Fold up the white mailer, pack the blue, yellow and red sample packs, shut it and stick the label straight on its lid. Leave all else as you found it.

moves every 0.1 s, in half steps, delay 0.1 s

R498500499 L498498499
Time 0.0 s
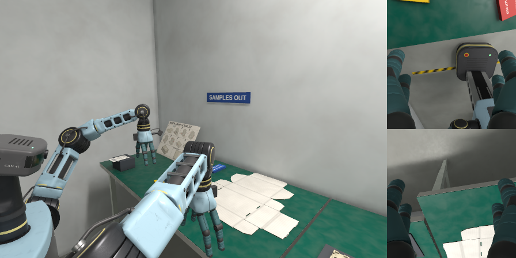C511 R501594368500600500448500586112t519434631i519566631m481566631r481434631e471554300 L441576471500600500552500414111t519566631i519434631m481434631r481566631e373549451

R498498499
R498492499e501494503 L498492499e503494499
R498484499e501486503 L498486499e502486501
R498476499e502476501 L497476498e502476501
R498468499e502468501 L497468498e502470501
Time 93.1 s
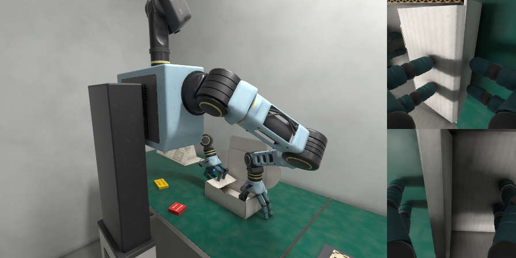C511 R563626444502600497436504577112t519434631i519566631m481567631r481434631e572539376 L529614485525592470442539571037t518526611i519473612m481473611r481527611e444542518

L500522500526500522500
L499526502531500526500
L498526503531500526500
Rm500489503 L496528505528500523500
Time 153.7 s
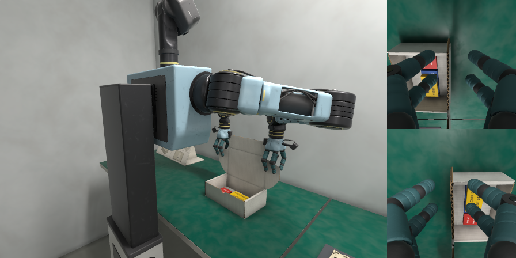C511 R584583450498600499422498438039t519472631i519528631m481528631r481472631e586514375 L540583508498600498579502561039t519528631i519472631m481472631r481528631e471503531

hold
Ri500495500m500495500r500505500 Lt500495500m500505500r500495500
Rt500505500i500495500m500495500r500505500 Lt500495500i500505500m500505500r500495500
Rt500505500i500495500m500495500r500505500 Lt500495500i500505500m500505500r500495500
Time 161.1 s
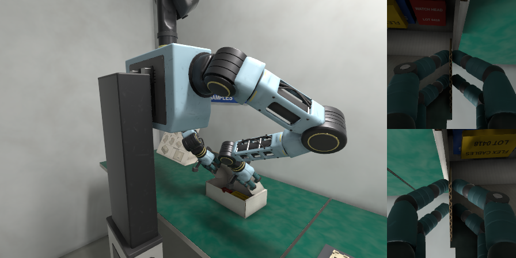C511 R558596442553574541440497580006t519488631i519510631m481510631r481489631e577525368 L525596484553574541436502577000t519506630i519492630m481493631r481506630e477514523

Rt500490500m500507500r500493500
Rt500497500 L498500499
Rt500501500
R497496498t500497500i500506500m500506500r500495500
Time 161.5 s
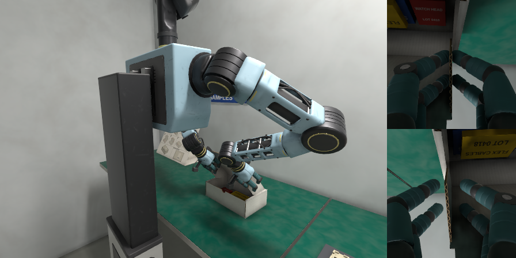C511 R558596442553574542440497580024t519479631i519519631m481519631r481480631e577525368 L525596484553574541436502577000t519506630i519492630m481493631r481506630e477514523

R478470482m500506500
R461442465500498500500r500495500
R467442460498474499500t500492500i500509500m500509500r500491500
R488462465500448497500t500496500i500505500m500505500r500495500
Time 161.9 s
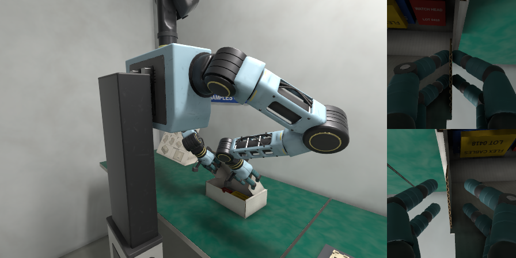C511 R555591439552574542440497580033t519475631i519524631m481524631r481476631e577524367 L525596484553574541436502577000t519506630i519492630m481493631r481506630e477514523

R511486471501424496500t500489500i500512500m500512500r500488500
R521496473503414495500t500496500i500505500m500505500r500496500e494414376
R523498475507412490500t500487500i500513500m500513500r500487500e475426369
R522498476514412483500t500496500i500504500m500504500r500496500
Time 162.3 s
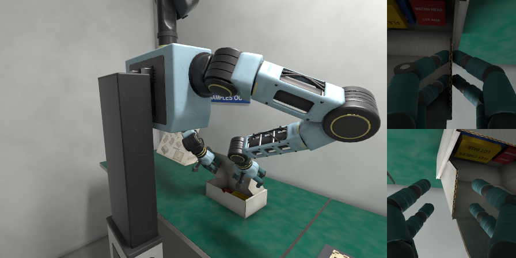C511 R556588435533573559413499550051t519466631i519533631m481533631r481467631e579513352 L525596484553574541436502577000t519506630i519492630m481493631r481506630e477514523

R523500477521414478500t500486500i500515500m500515500r500485500
R523502477525416476500t500496500i500505500m500505500r500495500
R521504478521430478500t500489500i500512500m500512500r500488500
R515506482517446480500
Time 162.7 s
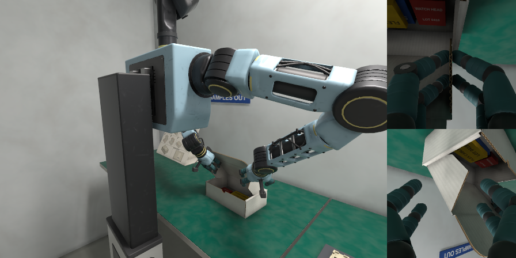C511 R560588432507561579400509501074t519455631i519545631m481545631r481455632e572504334 L525596484553574541436502577000t519506630i519492630m481493631r481506630e477514523

R512506484515460482500
R511506488514468483500
R511506491515468482500
R516508494521460478500
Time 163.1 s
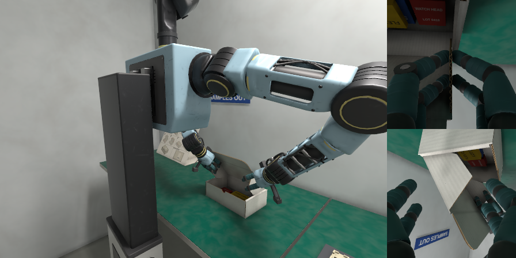C511 R562589430496555584404520482086t519449631i519551631m481551631r481449632e569504330 L525596484553574541436502577000t519506630i519492630m481493631r481506630e477514523

R517512497530448472500
R513516502537440468500
R508518506544436462500
R505518513549438459500
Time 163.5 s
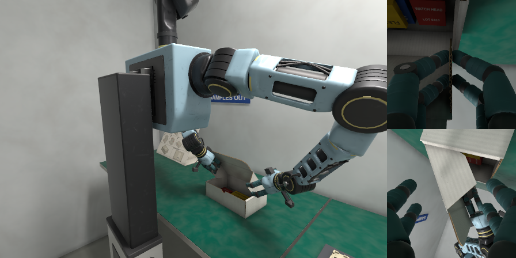C511 R565591431479541589418542461086t519449631i519551631m481551631r481449631e574506337 L525596484553574541436502577000t519506630i519492630m481493631r481506630e477514523

R503518520552442458500
R494518533539456469500
R483518545524474480500
R474516555
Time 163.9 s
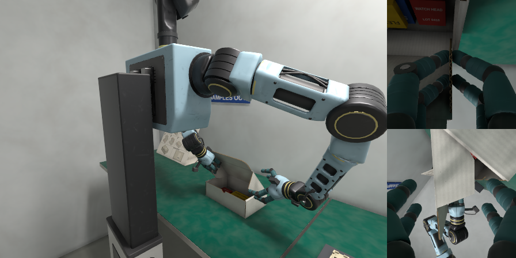C511 R564593435460526588440566454086t519449631i519551631m481551631r481449631e578513349 L525596484552574541436502577000t519506630i519492630m481493631r481506630e477514523

R470516557t500503500i500497500m500497500r500502500
R476510544t500511500i500489500m500488500r500511500
Rt500511500i500489500
Rt500511500i500489500m500488500r500510500
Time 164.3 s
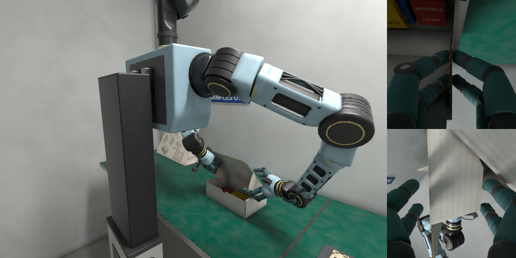C511 R561595443460525588442567454071t519457631i519545631m481543631r481456632e578517354 L525596484553574541436502577000t519506630i519492630m481493631r481506630e477514523

Rt500511500i500502500m500488500r500511500
Rt500512500m500488500r500511500
R497500500t500499500m500495500r500511500
Rm500495500r500497500
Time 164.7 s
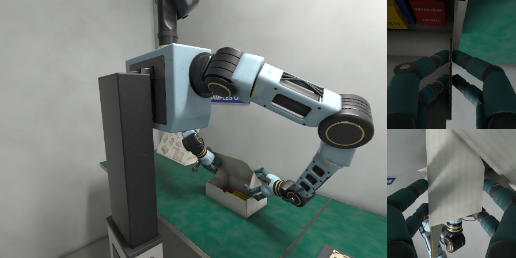C511 R561595443460525588442567454065t519465632i519546631m481532631r481465632e578517354 L525596484552574541436502577000t519506630i519492630m481493631r481506630e477514523

Rt500504499i500494500m500495499r500505499
Rt500512498i500485499m500487497r500514497
Rt500517497i500478498m500481495r500523495
Ri500479498m500482495r500523495
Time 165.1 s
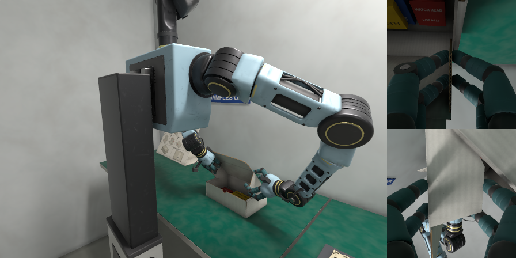C511 R561595443460525588442567454062t519465631i519543631m481528630r481465631e578517354 L525596484553574541436502577000t519506630i519492630m481493631r481506630e477514523

Ri500479498m500486496
Ri500478498m500491498r500521496
Lr500485492
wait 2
Lt500493497i500511495m500511495r500491496
Lt500499499i500502499m500502499r500498499
Lt500502500i500498500m500498500r500502500
